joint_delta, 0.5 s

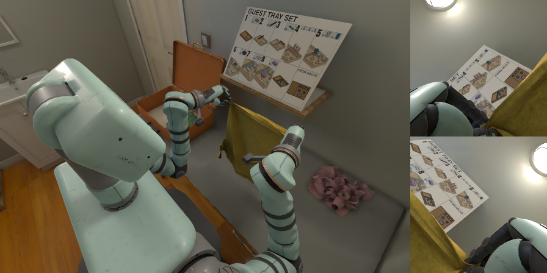R joints 38 13 -14 143 36 -115 60, 452 -120 427, 69 12 -71, 70 12 70, 0, tips 13 30 104, 18 39 104, 4 37 104. L joints 34 -5 0 144 35 -113 35, 454 144 426, 69 -12 -71, -70 13 -70, 0, tips 15 -30 104, 18 -43 106, 4 -39 104. Torso joints 329. Base. Camera 36 -248 836, 42 55 -72, 75 -66 -7

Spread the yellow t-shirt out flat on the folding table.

R501499500500498501500500t505536479i495475483m501488492 L501503496501492503502500t504462476i496529482m501511493 B500500500
